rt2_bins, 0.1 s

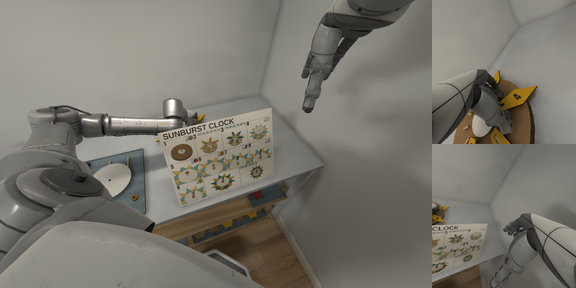R 449 2 1325, 0 0 -100, 100 0 0, 104, tips 9 -10 133, 25 112 135, 7 113 135, -11 113 131. L 617 412 891, 0 0 -100, -99 -16 0, 19, tips 16 -26 122, 17 -76 124, 6 -47 80, -11 -43 71. Base. Head 26 49. Camera 125 37 1480, 59 29 -76, 44 -90 0

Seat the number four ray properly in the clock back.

0 128 128 128 128 128 128 0 128 128 128 128 128 128 128 128 128 128 128 128 128 128 128 128 128 128 217 128 126 128 129 130 128 128 128 128 128 128 128 128 128 128 128 128
